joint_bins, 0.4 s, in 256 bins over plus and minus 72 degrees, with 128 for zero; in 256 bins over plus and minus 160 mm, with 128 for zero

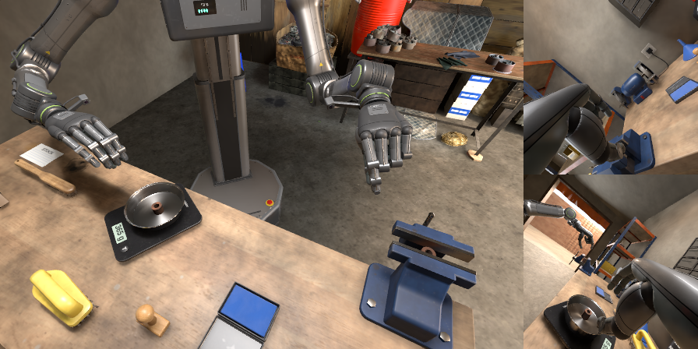R joints -10 54 117 100 -30 -48, 518 -374 1042, 48 40 -78, 58 52 63, 58, tips 18 18 148, 25 94 149, 4 94 149, -15 94 145, -33 97 130. L joints 32 7 96 24 -54 -26, 811 144 1085, 61 -10 -79, -66 50 -57, 38, tips 18 -17 148, 18 -95 149, 7 -52 88, -11 -48 79, -25 -47 70. Torso joints 855. Camera 1081 -176 1463, -67 21 -71, 31 95 -1

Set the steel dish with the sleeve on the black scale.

128 134 131 126 130 135 134 128 128 128 128 128 128 128 128 128 128 128 128 128 128 128 128 128 128 128 128 128 86 128 128 128 128 128 128 128 128 128 128 128 128 128 128 128 128
